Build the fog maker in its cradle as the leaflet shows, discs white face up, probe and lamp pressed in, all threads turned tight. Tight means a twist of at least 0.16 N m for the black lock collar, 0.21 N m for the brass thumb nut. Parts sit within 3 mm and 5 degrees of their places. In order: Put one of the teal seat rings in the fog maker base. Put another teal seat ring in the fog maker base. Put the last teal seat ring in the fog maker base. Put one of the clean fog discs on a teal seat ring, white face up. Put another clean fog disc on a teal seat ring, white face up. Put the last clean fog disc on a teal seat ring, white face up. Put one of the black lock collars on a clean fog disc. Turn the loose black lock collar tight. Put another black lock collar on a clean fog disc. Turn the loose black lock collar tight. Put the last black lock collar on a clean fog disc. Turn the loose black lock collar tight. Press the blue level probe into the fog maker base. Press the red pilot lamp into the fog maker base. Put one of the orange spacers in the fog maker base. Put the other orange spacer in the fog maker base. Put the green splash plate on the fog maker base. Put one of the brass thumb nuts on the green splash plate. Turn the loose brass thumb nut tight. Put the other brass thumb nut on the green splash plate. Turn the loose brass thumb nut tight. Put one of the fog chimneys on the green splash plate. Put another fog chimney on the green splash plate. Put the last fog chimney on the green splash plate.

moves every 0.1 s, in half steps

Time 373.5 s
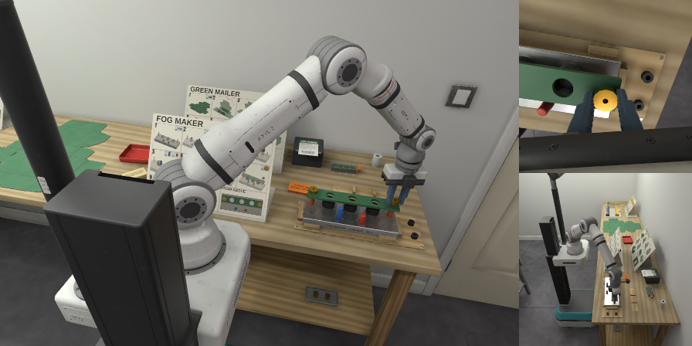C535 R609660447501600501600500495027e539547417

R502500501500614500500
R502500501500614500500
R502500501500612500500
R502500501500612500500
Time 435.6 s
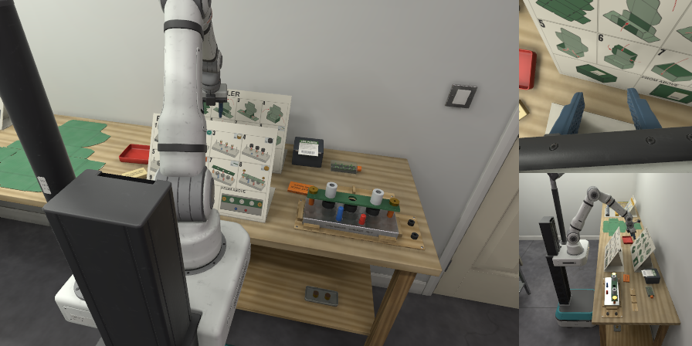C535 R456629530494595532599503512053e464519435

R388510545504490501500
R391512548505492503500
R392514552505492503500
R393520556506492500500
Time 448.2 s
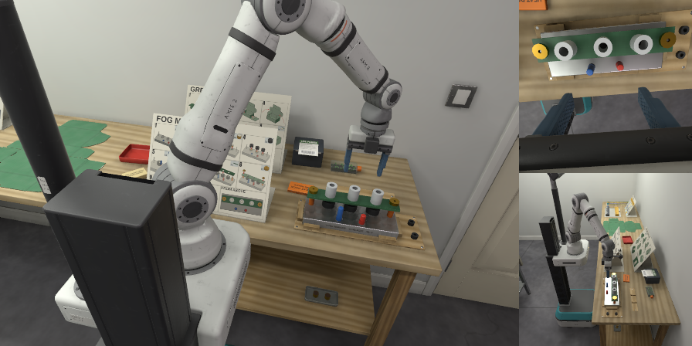C535 R576628442501600500598499480080e507518406

hold
hold
hold
hold
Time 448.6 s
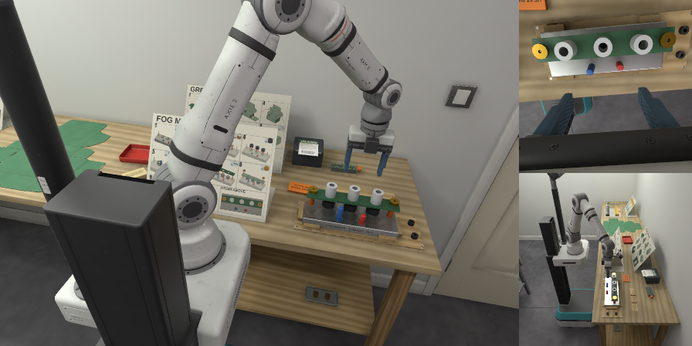C535 R576628442501600500598499480080e507518406

hold
hold
hold
hold
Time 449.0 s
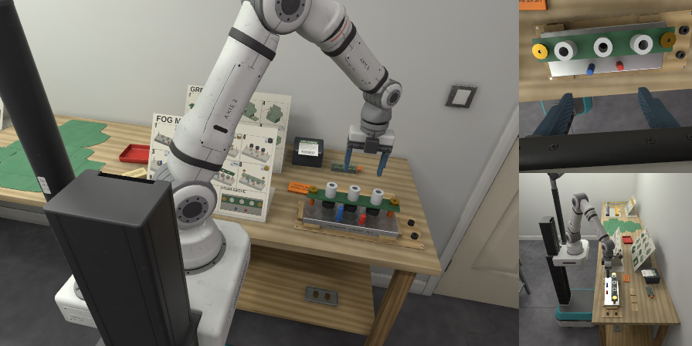C535 R576628442501600500598499480080e507518406

done
